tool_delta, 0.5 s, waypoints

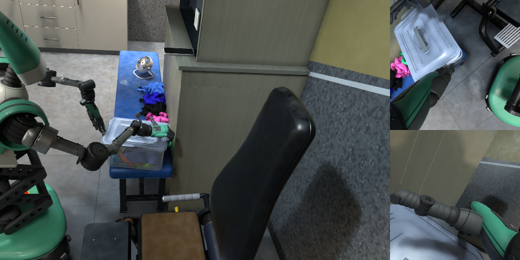R -17 1107 1414, 47 84 29, 85 -51 12, 37, tips 122 1 32, 21 52 124, 5 53 122, -11 45 115, -26 47 102. L -467 1062 1413, -58 81 -3, -81 -58 -4, 30, tips 55 -104 74, 26 -141 100, 4 -156 99, -18 -145 97, -40 -121 88. Base. Camera 1300, 7 59 80, 99 -11 0

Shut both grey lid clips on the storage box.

R505488503502500500482t500500500i498485492m500487493r500500501l505499499 L500495507495500500496t501500500i500497496m500510512r500500500l500498497 B500500501
